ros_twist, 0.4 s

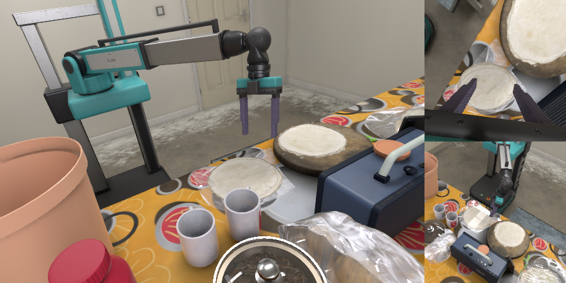R 765 396 864, 20 -18 -96, 88 47 10, 87. Camera 1330 -21 1246, -79 35 -50, 47 87 -12

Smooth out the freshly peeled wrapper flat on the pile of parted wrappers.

twist: {linear: {x: -0.045, y: 0.019, z: 0.070}, angular: {x: -0.35, y: -0.26, z: 0.56}}
gripper: {position: 0.099}
